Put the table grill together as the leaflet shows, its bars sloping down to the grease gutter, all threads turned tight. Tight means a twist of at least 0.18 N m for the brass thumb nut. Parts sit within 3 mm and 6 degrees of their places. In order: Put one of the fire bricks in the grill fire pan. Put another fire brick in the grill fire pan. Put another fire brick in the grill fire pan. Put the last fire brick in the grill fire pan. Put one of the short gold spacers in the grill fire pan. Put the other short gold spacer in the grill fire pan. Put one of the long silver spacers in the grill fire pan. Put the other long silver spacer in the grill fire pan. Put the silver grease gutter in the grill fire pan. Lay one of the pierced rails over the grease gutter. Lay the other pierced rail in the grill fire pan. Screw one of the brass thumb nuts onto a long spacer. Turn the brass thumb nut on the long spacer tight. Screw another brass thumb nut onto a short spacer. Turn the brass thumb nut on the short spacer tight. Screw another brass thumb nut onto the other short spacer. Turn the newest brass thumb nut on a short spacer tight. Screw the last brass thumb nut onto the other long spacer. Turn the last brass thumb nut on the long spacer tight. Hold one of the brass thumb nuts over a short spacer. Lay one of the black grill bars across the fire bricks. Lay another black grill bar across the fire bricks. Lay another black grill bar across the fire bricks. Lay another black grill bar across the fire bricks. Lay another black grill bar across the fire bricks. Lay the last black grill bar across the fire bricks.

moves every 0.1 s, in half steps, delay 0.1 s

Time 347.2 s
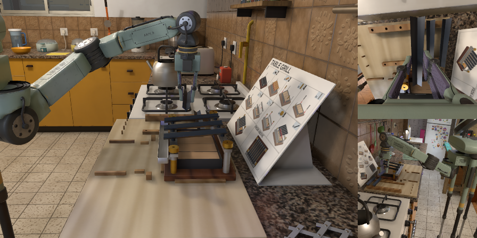C520 R510561498501600509599500486025e426531513

R504452432500566500500e520486479
R504470428500570500500e520496483
R505484426500574500500e520502488
R506492424500574500500e523506487
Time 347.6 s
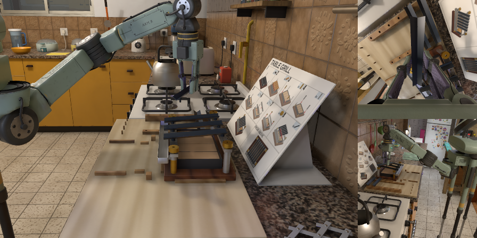C520 R510554483505600508581500441025e430529509

R506496424500574500500e524510488
R503500425500574500500e527514487
R503504425498574499500e529516488
R504514428497570501500e529520488
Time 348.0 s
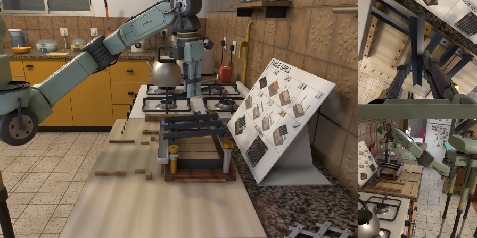C520 R511554468509600504540500408025e436532507

R505530435499564502500e529526493
R504546446500554500500e523532499
R503554465500532500500e514534507
R500548487498512499500e505528512
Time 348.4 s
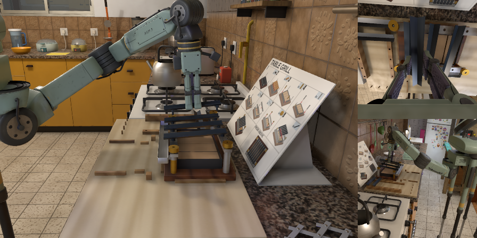C520 R512562457509600501504501400025e441538506

R499526497
hold
R499500502500500500500
hold
hold
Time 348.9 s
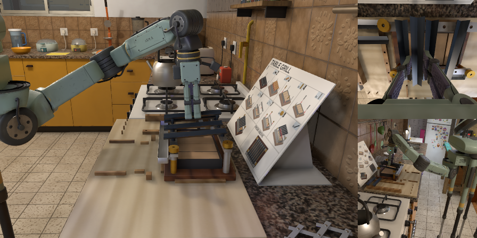C520 R512565456509600500503500400025e440540507

R500502500
R500506500
R500510500
R500512500500498500500
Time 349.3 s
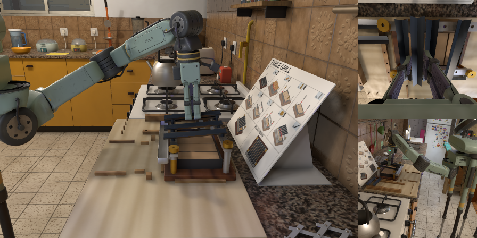C520 R512566456509600500503500400025e440540508

R500512500
R500510500
R500510500
R500510500
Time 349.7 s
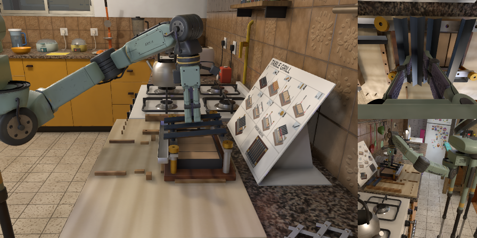C520 R512569456509600500503500400025e440542508

R500514500
R500500500
hold
hold
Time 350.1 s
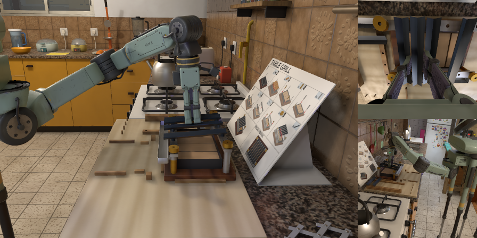C520 R512569456509600500503500400025e441542508

hold
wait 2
R500500500500500500510
R500500500500500500508
hold
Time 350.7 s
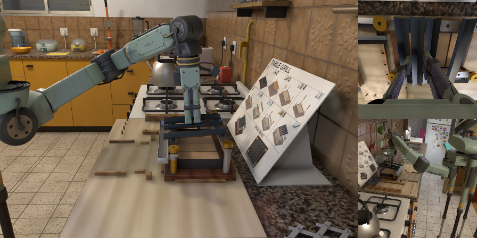C520 R512569456509600500503500400027e441542508

hold
hold
hold
R500500500
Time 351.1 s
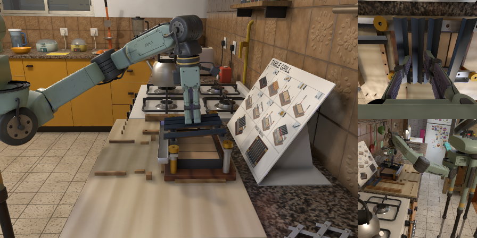C520 R512569456509600500503500400032e441542508

R501484503500496500500
R503466511500490500500
R507460531500470500500
R511470553500450500500e484474501
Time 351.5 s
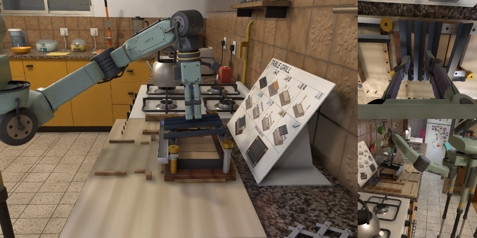C520 R512563459509600501513500401033e440539507

R513488570500434500500e478478507
R514502575500428500500e479486509
R514512577502426501500e484492509
R515516578502426501500e486496509
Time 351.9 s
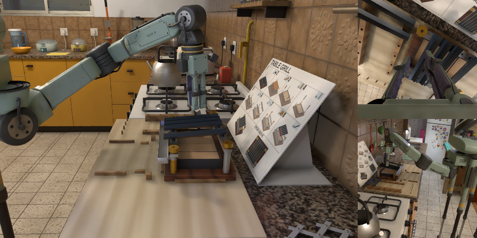C520 R515563474507600505558500419033e436536509

R514520575500428500500e489498508
R514522575500428500500
R513524575503428499500
R514528573503428499500
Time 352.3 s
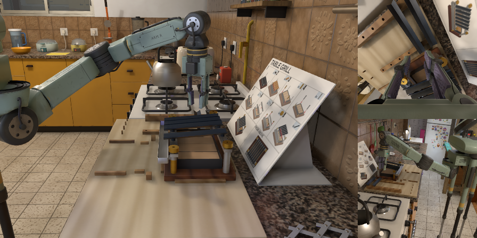C520 R518567489504600508591500458033e435537510

R514534568500432500500e500508504
R513540561500440500500
R509542543502458501500
R504538522503478499500
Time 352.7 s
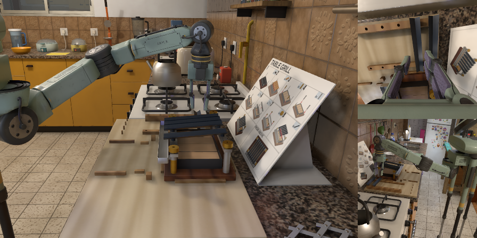C520 R521575502500600509600501499033e436539511

R503524508501490498500
hold
R500500500500500500500
hold
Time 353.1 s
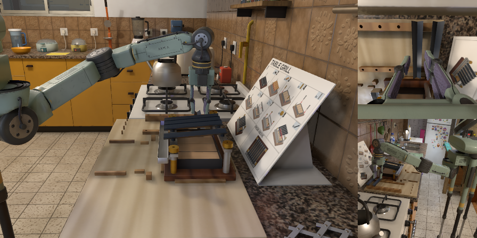C520 R521578503500600509600500503033e435541512

R500502500
R499518502
R499536502
R499542502e494514511
R500536500500500500481
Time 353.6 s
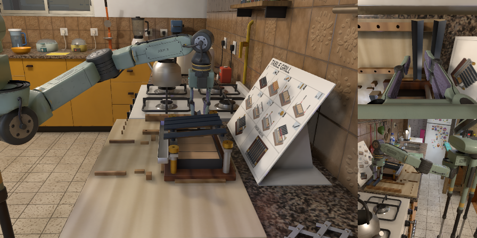C520 R521582503500600509600500503033e435543514

R500520500
hold
hold
hold
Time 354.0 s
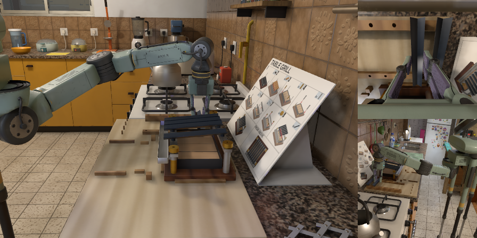C520 R521586503500600509600500503026e435544514

hold
hold
hold
hold
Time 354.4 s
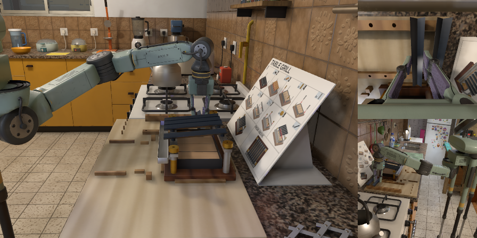C520 R521586503500600509600500503025e435544514

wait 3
R500494500
R500482500
R501466498
R501446498
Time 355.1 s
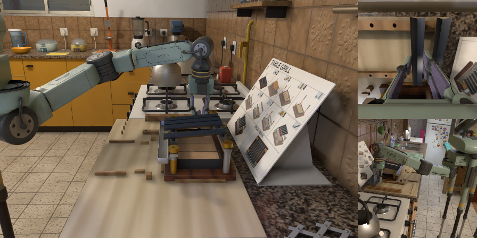C520 R521584503500600509600500503025e435543514

R499430497500502500500
R498410487500510500500e506456471
R496396473500520500500e507446465
R494402452500534500500e507452465
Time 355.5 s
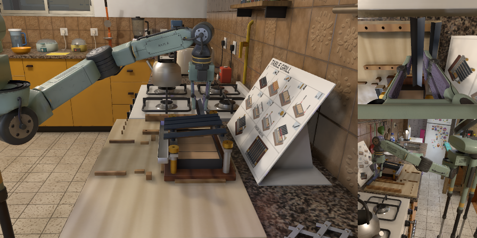C520 R521569501500600509600500498025e436535508

R492424435500546500500e505466473
R491452423502556501500e503480481
R488468415500562500500e504488488
R488484412500562500500e506496492
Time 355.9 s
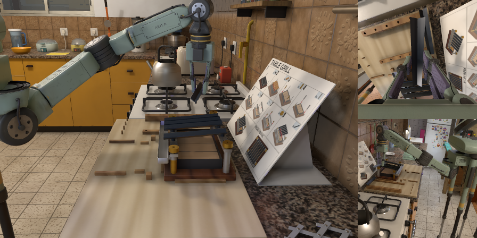C520 R519554488503600509594500465025e437530504

R488492410499564502500e512502490
R489498413499564502500e514504491
R488500410497566501500e516506491
R488500410498564499500e518508487
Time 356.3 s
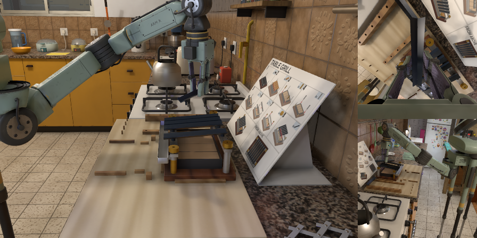C520 R516553470507600507569501427025e440530502

R488500410500564500500e523510483
R488506410499564502500e525512482
R487514414499562502500e527514483
R489532422497556501500e526524489
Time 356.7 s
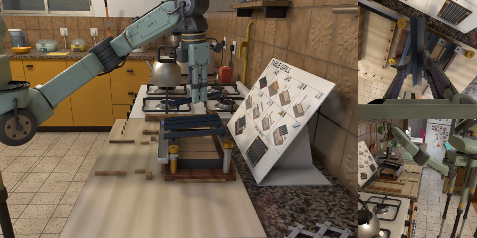C520 R514554451508600503529501404025e445532499

R491546439498544499500e520530497
R495554463500526500500e513532505
R497546485500510500500e506526510
R499526497e503516508
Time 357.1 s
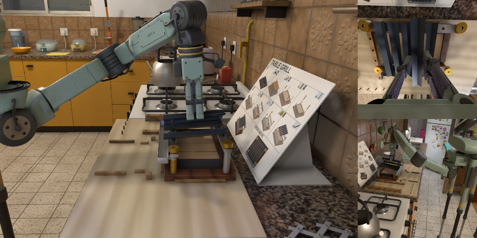C520 R512563440509600501503501400025e448538499

Re500506504
hold
hold
R500502500
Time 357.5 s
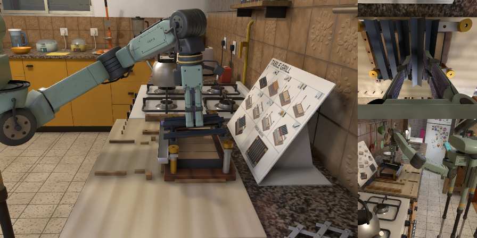C520 R512565440509600501503500400025e448539499

R502504501
R502508501
R502510501
R502510501500498500500
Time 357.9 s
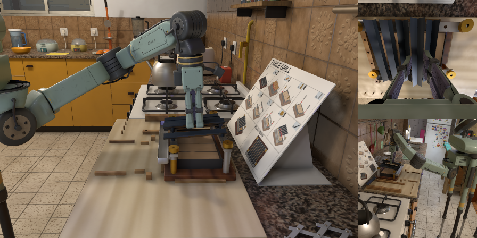C520 R512567440509600501503500400025e448540500

R500510500
R500510500
R500512500
R500512500
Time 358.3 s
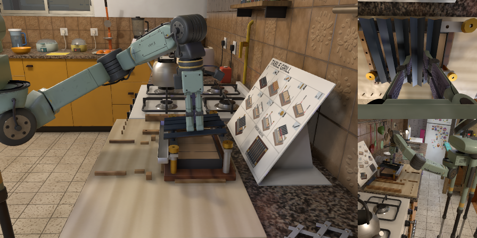C520 R513569440509600501503500400025e448541500

R500512500
R500500500
hold
hold
